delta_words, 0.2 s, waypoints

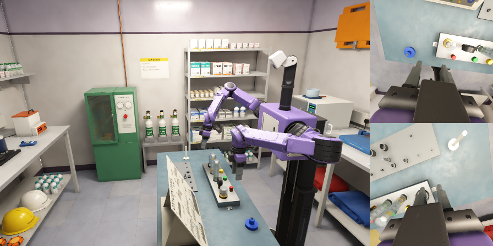R 118 631 1386, -19 98 1, 4 0 100, 30. L 245 579 930, -1 100 0, -9 0 100, 48. Base. Camera 792, 0 32 95, 100 1 0

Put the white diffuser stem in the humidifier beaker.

R left 54 down 6 away 51 ccw 4 tipright 4 L right 1 near 1 B500500500
